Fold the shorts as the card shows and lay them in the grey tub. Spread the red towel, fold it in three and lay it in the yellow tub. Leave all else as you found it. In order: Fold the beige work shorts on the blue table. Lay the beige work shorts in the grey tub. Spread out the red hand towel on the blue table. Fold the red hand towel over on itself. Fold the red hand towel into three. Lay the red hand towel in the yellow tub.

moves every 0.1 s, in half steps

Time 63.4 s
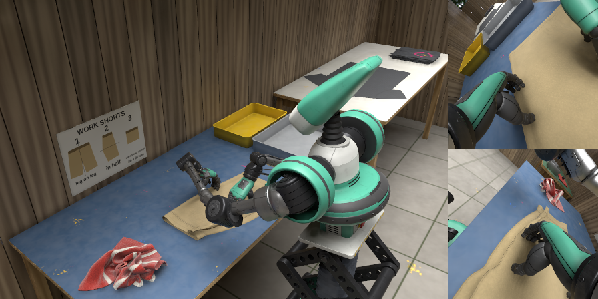C530 R516756566499600500429500429068t515505624i521588626m504588625r488589622l472591609e609734603 L483756600500600501429501430068t515494625i521412626m504412625r488411621l473413610e498712510

Rt501501501 L498506501
hold
Lt500500499
Ri500500499m501501500
hold
Rt501503500i500496500m500495501r500495500l500494500 Lt500495500i500504500m500505500r500505500l499501499
Rt500503500i500493501 L498508499t500493501l499501499
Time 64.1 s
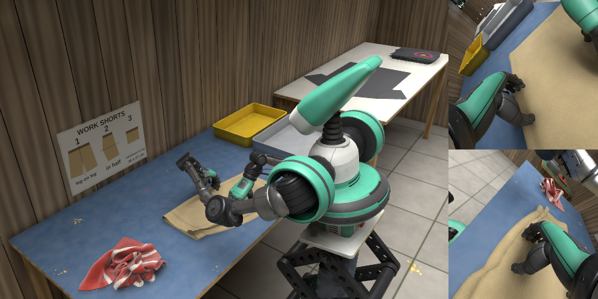C530 R516756566500600500429500429066t515505625i521587625m504586625r488587622l472587609e609734603 L483756600500600501429501430065t515493624i521413626m504414625r488413621l473415610e498712510

Rm500495500r500495500l500495500 Li500504500m500505500r500505500l499500499
Rt500504500i500495500m500495500r500495500l500495500 Lt500494500i500504500m500505500r499505500l499498498
Ri500496500m500495500r500495500l500494500 L498508499i500505500m500505500r500505500
Ri500496500m500495500r500495500l500494500 Lm500505500r500505500l500497498
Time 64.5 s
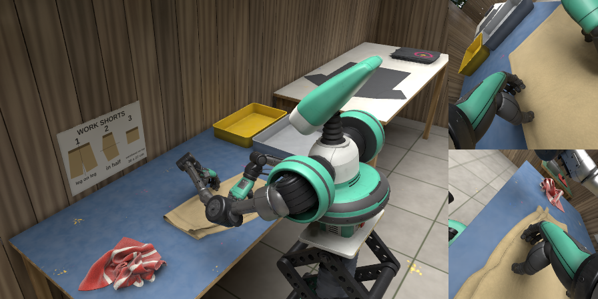C530 R516756566499600500429500429060t514506625i521581626m504582625r488580622l472580609e609735603 L483756600500600501429501429057t515489624i521416625m504418625r488419621l472416609e498712510

Rt501504500i500495500m500495500r500495500l500494500 Lt500495500i500505500m500505500r500505500l500494499
Rt501505500i500495500m500495500r500495500l500494500 Li500505500m500505500r500505500
Ri500495500m500495500r500495500l500494500 L498510499t500495500i500505500m500505500r500505500l500497500
Rt501505500i500494500m500495500r500495500l500495500 Lt500495500i500505500m500505500r500505500
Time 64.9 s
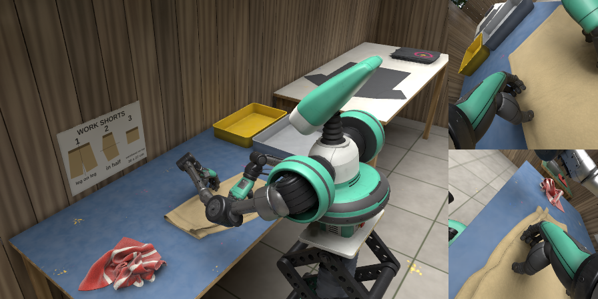C530 R516756566499600500429500429055t514507624i521577626m504578625r488574622l472572609e609735603 L483756600500600501429501429051t515487624i521420625m504422625r488424621l472410609e498712510

Rt501506500i500494500m500495500r500495500l500495500 Li500505500m500505500r500505500
Ri500494500m500495500r500495500l500495500 Li500505500m500505500r500505500
Rt501507500i500493500m500495500r500495500l500495500 L496508499t500495500i500505500m500505500r500504500
Rt501507500i500493500m500495500r500495500l500495500 Li500505500m500505500r500504500
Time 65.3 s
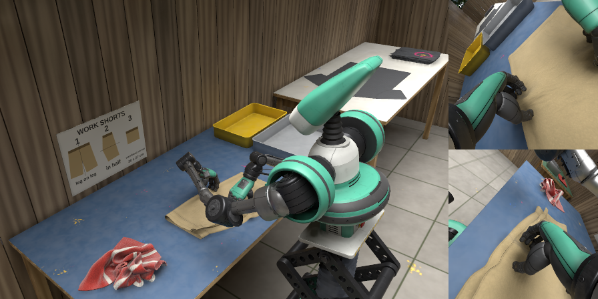C530 R516756566499600500429500429047t514510624i521572626m504573625r488568622l472566609e609735603 L483756600500600501429501429045t515485624i521424626m504426625r488429621l472410609e498712510

Rt501507500i500493499m500495500r500495500l500495500 Lt500495500i500506500m500505500r500505500
Rt501507500i500492499m500495500r500495500l500495500 Lt500495500i500506500m500505500
R501506502t501507500i500493499m500495500r500495500l500495500 Li500506500m500505500r500505500
Rt501508500m500495500r500495500l501495500 Lt500495500i500506500m500505500r500505500
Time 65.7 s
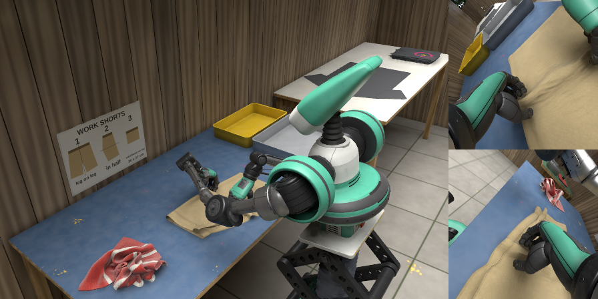C530 R516756566500600500429500429036t514515624i521565625m504567625r488562622l472560609e609734603 L483756600500600501429501429038t515482625i521429626m504431625r488434622l472410609e498712511

R499508502t501508500i500495500m500495500r500495500l501495500 Lt500495500i500507500m500505500r500505500
Rt501508500i500495500m500495500r500495500l500495500 Lt500495500i500507500m500505500r500505500
R500508500t501508500i500495500m500495500r500495500l500495500 Lt500494500i500507500m500506500r500505500
Rt501509500i500494500m500495500r500495500l500495500 Lt500494499i500508499m500506499r500505500
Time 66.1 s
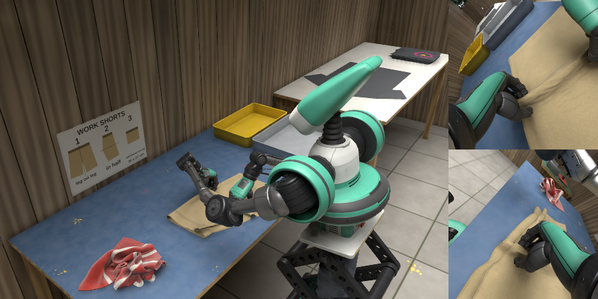C530 R516756566500600500429500429028t514519625i521561626m504563625r488557622l472555609e609734603 L483756600500600501429501429030t515480625i521434626m504436626r488439622l472410609e498712511

Rt501509500i500494500m500495500r500495500l500495500 Lt500493499i500508499m500506499r500505500
Rt501510500i500494500m500495500r500495500l500496500 Li500508499m500506499r500505500
R500508500t501510500i500493500m500494500r500494500 Lt499494500i500507500m500505500r500506500
Rt501505499i500493499m500494500r500494500 Li500507499m500505500r500506500
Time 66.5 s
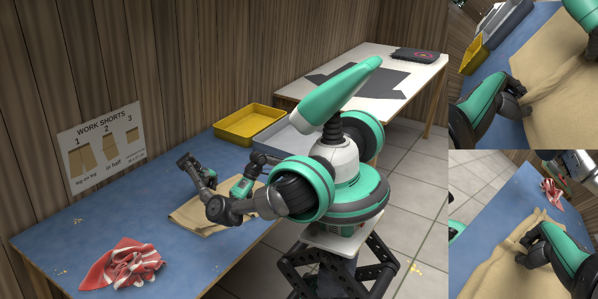C530 R516756566500600500429500429014t514526625i521554627m504556626r488550622l472549609e609734603 L483756600500600501429501429020t515476625i521441626m504442625r488446622l472410609e498712511

R500508500t501504499i500492498m500494500 Lt500499500i500507499m500505500r500506499
Rm500494500r500497499 Li499508499m500505500r500506499
Rm500494499 L499508498m500505500
Rt501507499i500499499m501498499 Li500506499m500505500
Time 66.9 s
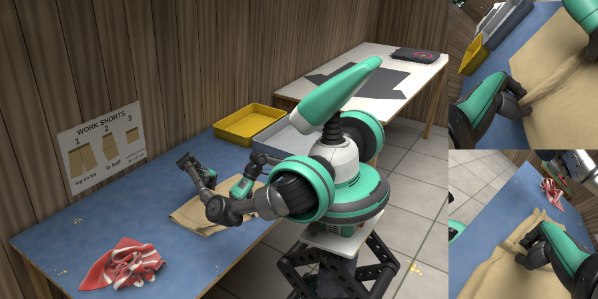C530 R516756566500600500429500429010t514525625i521549625m503550626r487547622l472549609e609734603 L483756600500600501429500429014t515477625i521448626m504448626r488451622l472410609e498712510

Rt502518496i499493498m501497498 Li500506499m500506500r500502500
Rt504532490i498486494m501493496 L498510499t500496499i500502499m500501499
Rt506543481i497479490m501490494 Lt501480495i499509496m500504497
Rt506543480i497478489m501489494 Lt503465488i498515493m501508495l500501500
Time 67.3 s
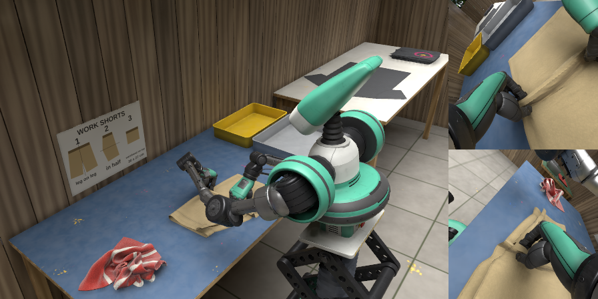C530 R516756566500600500429500429005t514530625i522549625m505551625r487548622l472549609e609734603 L483756600500600500429500429009t515475624i521454624m504450625r488452622l472410609e498712511

Rt506543479i497477488m501488494 Lt505456481i498519489m501511494l500502501
L498508499i497518490
R500508500t506543479m499487494 Li497520489m500511495l500502501
Ri497476488 Li497521489l500501500
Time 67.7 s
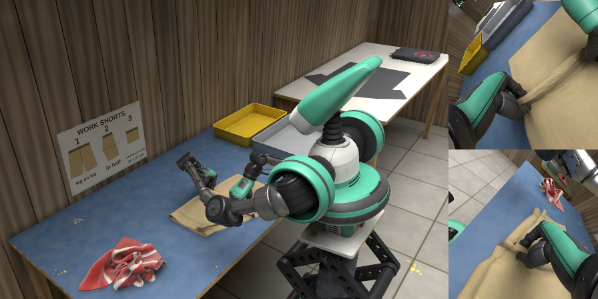C530 R516756566500600500429500429004t514530625i521549625m505550625r487548622l472549609e609734603 L483756600500600500429500429006t515472624i521452625m504451625r487452622l472412610e498712510

Lt505460481i497522488m501512494
Rt507544478m501487493 Lt505459481m501513494l501499500
R499508502
Rm502487493 Li497523488
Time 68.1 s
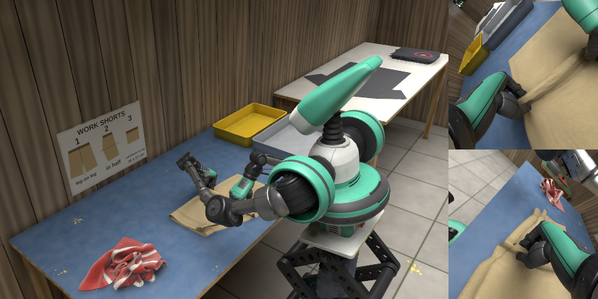C530 R516756566500600500429500429004t514530625i521549625m503549625r487548622l472549609e609734603 L483756600500600501429500429005t515471624i521452625m505451626r487452622l472412610e498712510

Lm501513493
hold
Rt507545478 L498508499t505458480l500501500
hold
hold
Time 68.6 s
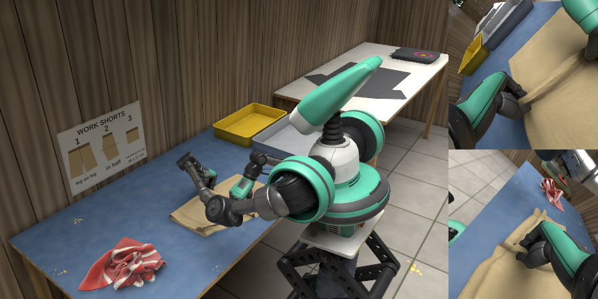C530 R516756566500600500429500429004t514530625i521549625m503549625r487548622l472549609e609734603 L483756599500600500429500429005t515472624i521452625m503452625r487452622l472413610e498712510

L498510499l500501500
hold
hold
Ll500501500
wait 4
L498508501l500501500
hold
hold
L498510499
hold
hold
R499500502 L498502501
R499492502 L498494501
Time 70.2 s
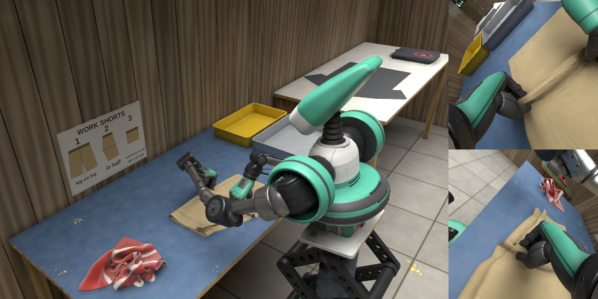C530 R516756566500600500429500429004t514530625i521549625m503549626r487548622l472549609e609734603 L483756599500600500429500429005t515472624i521452625m503452625r487452622l472416610e498712510

R499484502 L498486501t505457480
R500476500 L498478499
R501472498500498500500 L500470500
R501470498 L500468500500498500500
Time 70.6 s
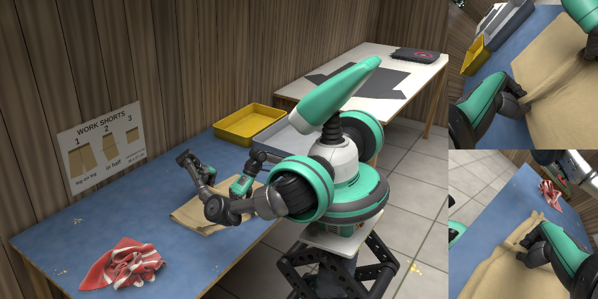C530 R516751566500600500430500429004t514530625i521549625m503549626r487548622l472549609e607734604 L482751600500600500429500429005t515471624i521452625m503451626r487452622l472416610e497711510

R500466500 L500468500
R500466500 L500466500
R500464500 L500464500
R502460501 L500460500
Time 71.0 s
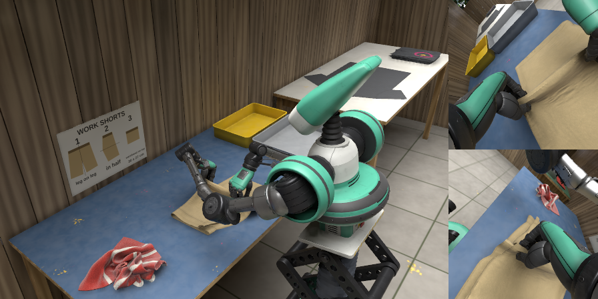C530 R516744566500600500430500429004t514530625i521549625m503549626r487548622l472549609e604732605 L482744600500600500430500429005t515471624i521452625m503451626r487452622l472416610e496709510

R500458500 L500458500
R500458500 L500458500500498500500
R501458498500498500500 L500456500
R500456500 L500454500
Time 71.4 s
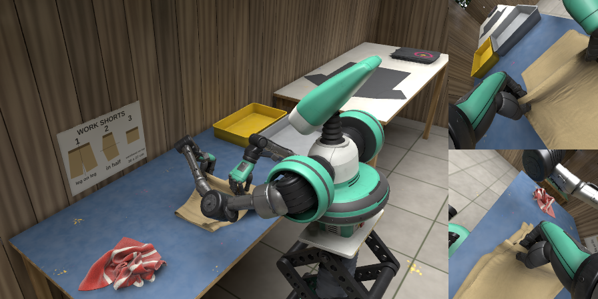C530 R516735566500600500430500428004t514530625i521549625m503549626r487548622l472549609e600730607 L482735600500600500430500428005t515471624i521452625m503451626r487452622l472416610e495706511

R500454500 L502454501
R501452498 L502454501
R500452500 L500452500
R502452501 L500452500500498500500
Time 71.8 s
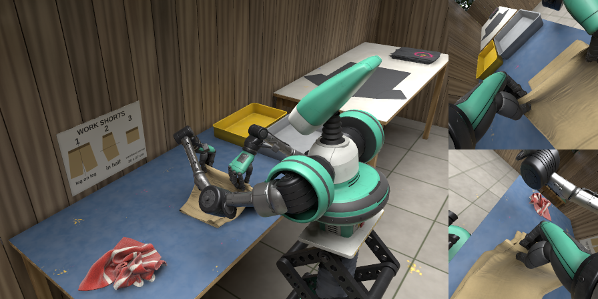C530 R516725566500600500430500428004t514530625i521549625m503549626r487548622l472549609e594726608 L482725600500600500430500428005t515471624i521452625m503451626r487452622l472416610e493702512

R500452500 L500450500
R500452500500498500500 L502452501
R500452500e472474511 L500450500e487468503
R501452498e477464523 L500452500e484462498
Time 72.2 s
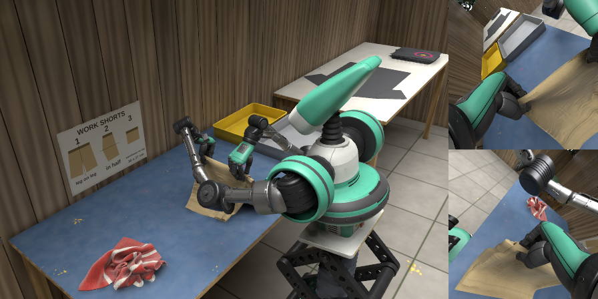C530 R516715566500600500431500428004t514530625i521549625m503549626r487548622l472549609e588722610 L482715600500600500431500428005t515471624i521452625m503451626r487452622l472416610e491697514

R501452498501500498500e482456530 L501452498e487466501
R502452501e484454531 L502452501500498500500
R502454501e482462522 L500454500
R500454500e482464520 L500454500
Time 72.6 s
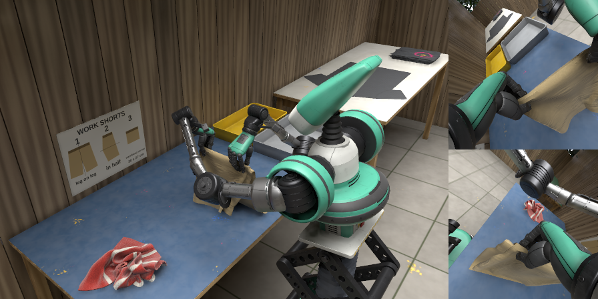C530 R516704566500600500431501428004t514530625i521549625m503549626r487548622l472549609e584713615 L482705600500600500432500427005t515471624i521452625m503451626r487452622l472416610e490691514

R500456500498498499500e486460521 L500456500e495468505
R500456500e487462517 L500454500e492462500
R501458498e490460516 L501456498500498500500e493466502
R501460498e491458518 L501460498e498474506
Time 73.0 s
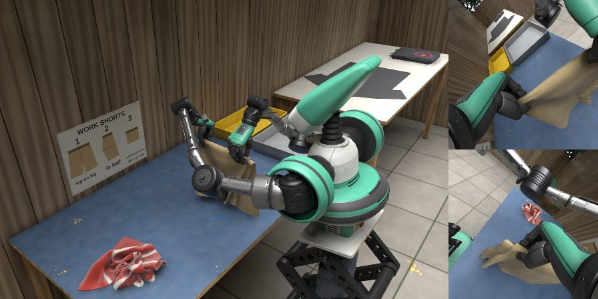C530 R516695566501600500432500427004t514530625i521549625m503549626r487548622l472549609e581704619 L482695600500600500432500427005t515471624i521452625m503451626r487452622l472416610e488684515

R500462500e490464514 L502462501
R502464501 L502464501
R502466501 L500466500e497472503
R500468500e492470506 L500468500e497466497
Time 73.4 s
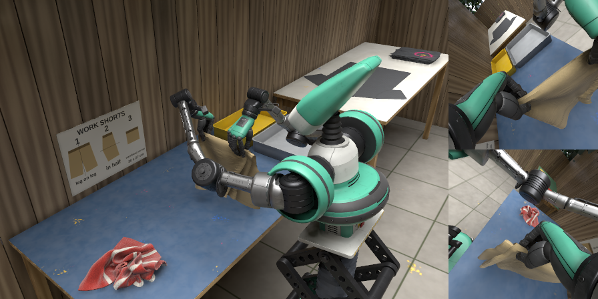C530 R516687566501600500432500427004t514530625i521549625m503549626r487548622l472549609e579698621 L482688600500600500432500427005t515471624i521452625m503451626r487452622l472416610e488679516

R501472498500498500500e497466512 L501470498e498472499
R501474498e499468512 L501472498e501478502
R500478500 L502478501e501482502
R500480500 L502480501500498500500e499482498
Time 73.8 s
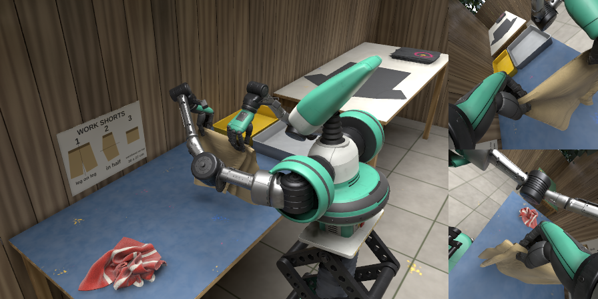C530 R516682566500600500432500426004t514530625i521549625m503549626r487548622l472549609e578692623 L482682600500600500432500427005t515471624i521452625m503451626r487452622l472416610e488673516

R502488499 L500490500
hold
R500498500
hold
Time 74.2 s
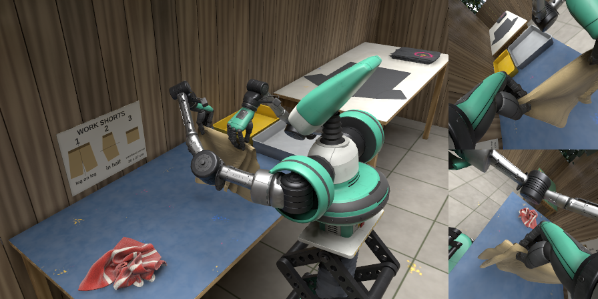C530 R516681566501600499432500426004t514530625i521549625m503549626r487548622l472549609e577691623 L482681600500600500433500426005t515471624i521452625m503451626r487452622l472416610e488672516

hold
hold
hold
hold
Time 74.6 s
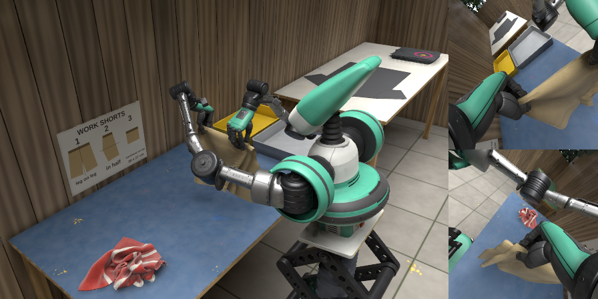C530 R516681566500600499432500426004t514530625i521549625m503549626r487548622l472549609e577691623 L482681600500600500433500426005t515471624i521452625m503451626r487452622l472416610e488672516

hold
hold
hold
hold
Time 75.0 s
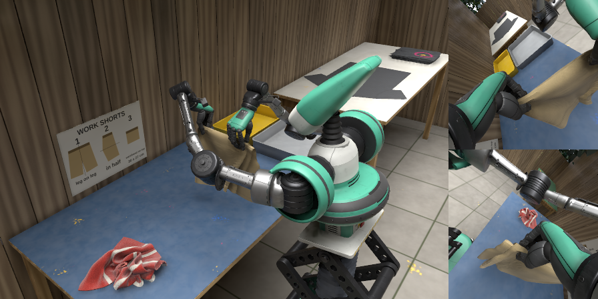C530 R516681566500600499432500426004t514530625i521549625m503549626r487548622l472549609e577691623 L482681600500600500433500426005t515471624i521452625m503451626r487452622l472416610e488672516

hold
hold
hold
hold
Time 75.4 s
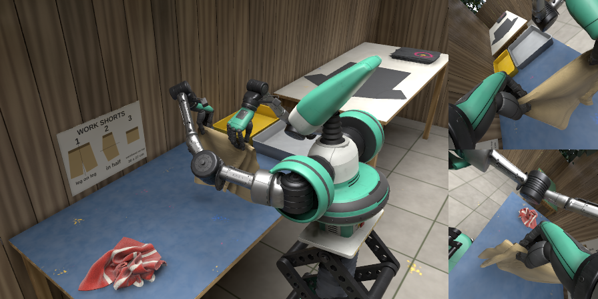C530 R516681566500600499432500426004t514530625i521549625m503549626r487548622l472549609e577691623 L482681600500600500433500426005t515471624i521452625m503451626r487452622l472416610e488672516

hold
hold
hold
hold
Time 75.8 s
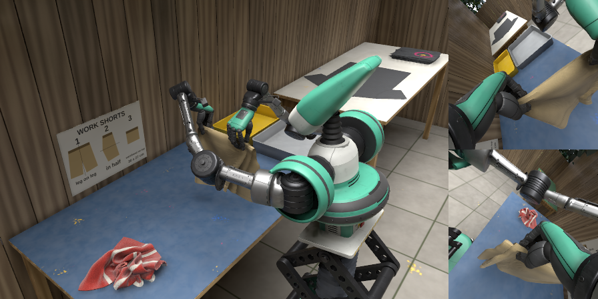C530 R516681566500600499432500426004t514530625i521549625m503549626r487548622l472549609e577691623 L482681600500600500433500426005t515471624i521452625m503451626r487452622l472416610e488672516

hold
hold
hold
hold
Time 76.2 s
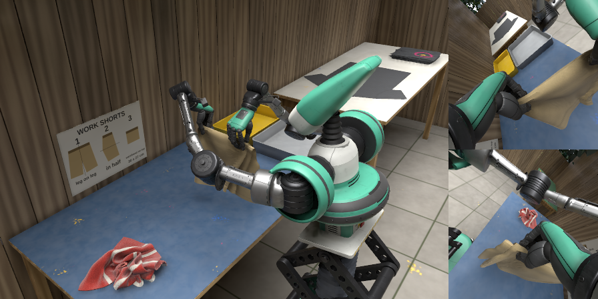C530 R516681566500600499432500426004t514530625i521549625m503549626r487548622l472549609e577691623 L482681600500600500433500426005t515471624i521452625m503451626r487452622l472416610e488672516

hold
hold
hold
hold
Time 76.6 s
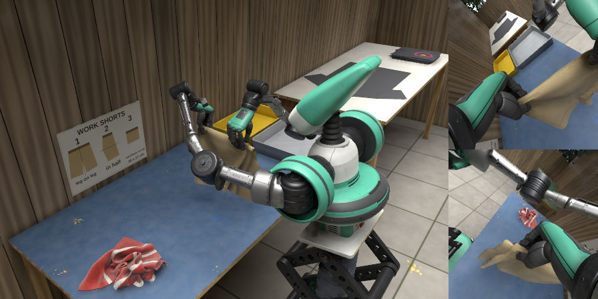C530 R516681566500600499432500426004t514530625i521549625m503549626r487548622l472549609e577691623 L482681600500600500433500426005t515471624i521452625m503451626r487452622l472416610e488672516

hold
hold
hold
hold
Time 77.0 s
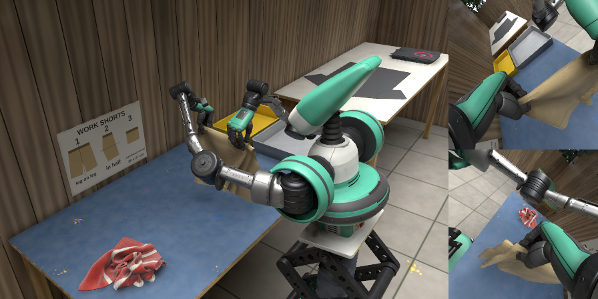C530 R516681566500600499432500426004t514530625i521549625m503549626r487548622l472549609e577691623 L482681600500600500433500426005t515471624i521451625m503451626r487452622l472416610e488672516

hold
hold
hold
hold
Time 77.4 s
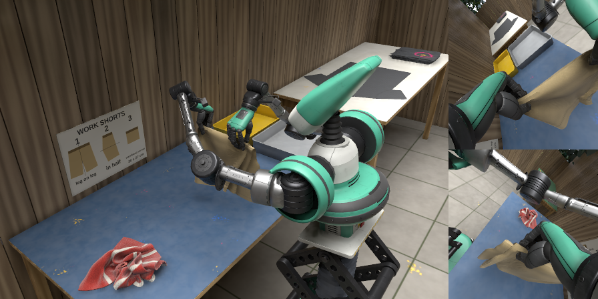C530 R516681566500600499432500426004t514530625i521549625m503549626r487548622l472549609e577691623 L482681600500600500433500426005t515471624i521451625m503451626r487452622l472416610e488672516

hold
hold
hold
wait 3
R503506503502500501500 L503506503
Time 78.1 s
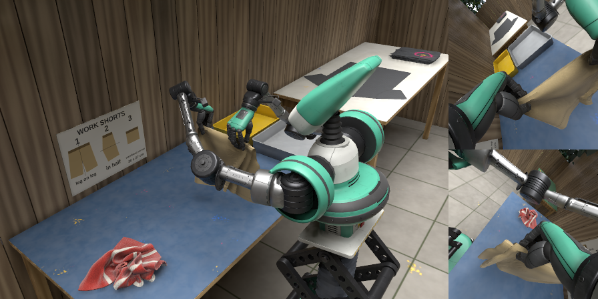C530 R516681566500600500432500426004t514530625i521549625m503549626r487548622l472549609e577691623 L482681600500600500433500426005t515471624i521451625m503451626r487452622l472416610e488672516

R507516506 L505514505
R510524511500498500500 L508522508
R513528514 L510526511500498500500
R512530516500498500500 L509530513
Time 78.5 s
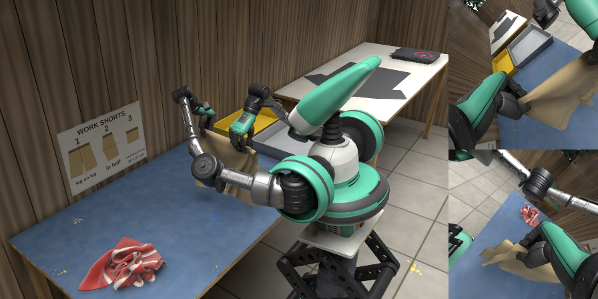C530 R518687569500600500433500426004t514530625i521549625m503549626r487548622l472549609e581694624 L484687602500600500433500425005t515471624i521451625m503451626r487452622l472416610e488675516

R512532516500496500500 L509532513500498500500
R513532514 L510532511500498500500
R513530512502498501500 L510530511
R510524511502498501500 L508524508500498500500
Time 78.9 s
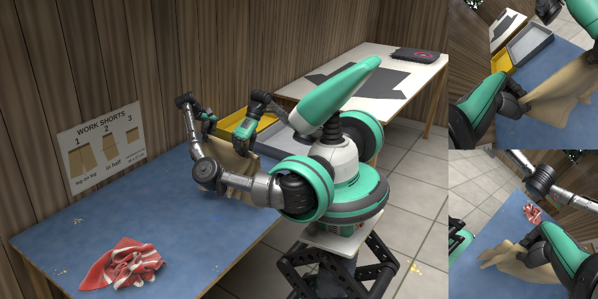C530 R520694572500600501435500424004t514530625i521549625m503549626r487548622l472549609e587699626 L486694605500600500434500425005t515471624i521451625m503451626r487452622l472416610e489679517

R508518508 L507518506
R505510505 L503508503502498501500
L502502501
hold
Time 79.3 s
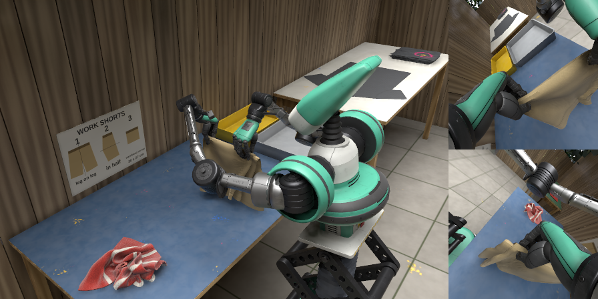C530 R521696573500600501435500424004t514530625i521549625m503549626r487548622l472549609e589701626 L486696605500600500435500424005t515471624i521451625m503451626r487452622l472416610e489681516

hold
hold
hold
hold
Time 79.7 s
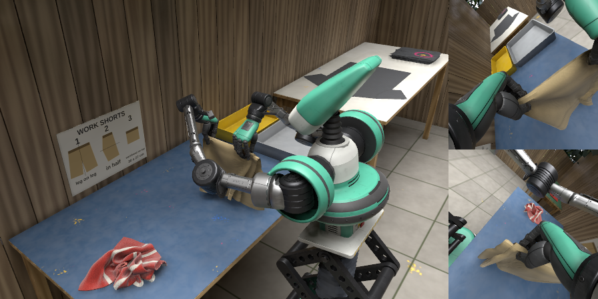C530 R521696573500600501435500424004t514530625i521549625m503549626r487548622l472549609e589701626 L486696605500600500435500424005t515471624i521451625m503451626r487452622l472416610e489681516

hold
B500499500
B500494500
B500486500
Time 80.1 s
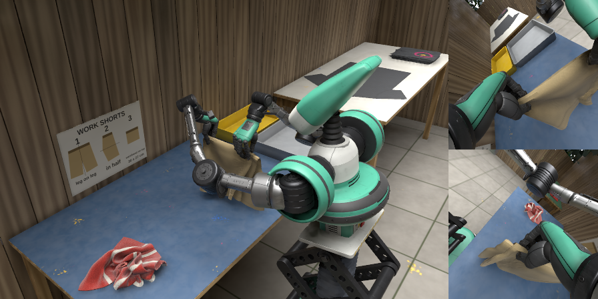C530 R522696574500600501435501424004t514530625i521549625m503549626r487548622l472549609e590701627 L487696606501600501435501424005t515471624i521451625m503451626r487452622l472416610e489681517

B500478500
L507498506 B500471501
B500465501
B500458501
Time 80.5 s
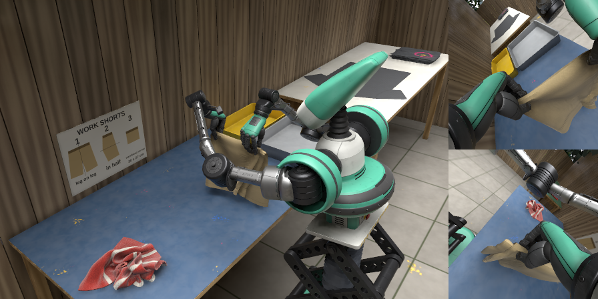C530 R530696584500600501435501424004t514530625i521549625m503549626r487548622l472549609e597701636 L495696617500600500435501424005t515471624i521451625m503451626r487452622l472416610e497681526

B500453500
B500448500
B500444501
B500440501
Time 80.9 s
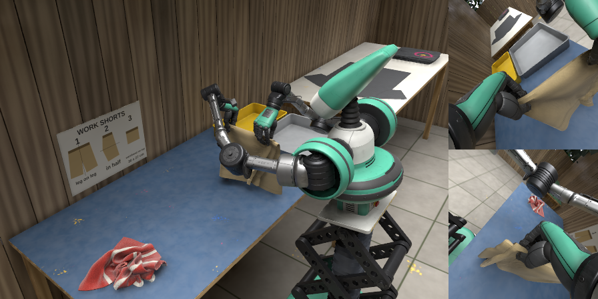C530 R544696602500600501435500424004t514530625i521549625m503549626r487548622l472549609e611701654 L509696635500600500435501424005t515471624i521451625m503451626r487452622l472416610e510681543

B500438501
B500437501
B500436501
B500436501
